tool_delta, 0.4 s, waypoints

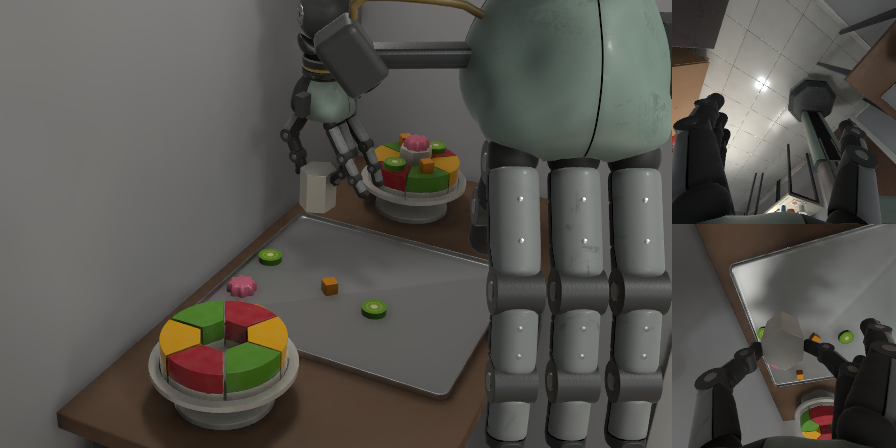R 0 585 1252, 0 100 0, 83 0 -56, 43, tips 0 -32 145, 23 88 139, 0 28 146, -23 90 139. L 93 225 348, 0 100 0, -6 0 100, 126, tips 0 76 145, 23 -74 147, 0 -74 147, -23 -74 147. Base. Camera 741, 2 47 88, 100 -4 0

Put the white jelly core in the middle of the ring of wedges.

R339546489499500521484t500504499i500501500m500495499r500503497 L501500500500500500500 B500500500
